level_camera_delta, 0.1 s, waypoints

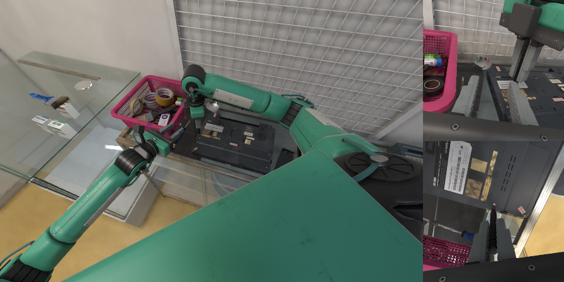R -55 508 451, 0 100 0, 16 0 -99, 9. L -140 491 412, 54 17 82, 84 0 -55, 40. Camera 643, 0 81 58, 100 0 0

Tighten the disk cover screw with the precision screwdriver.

R500499500500456500491 L500500500499499500500
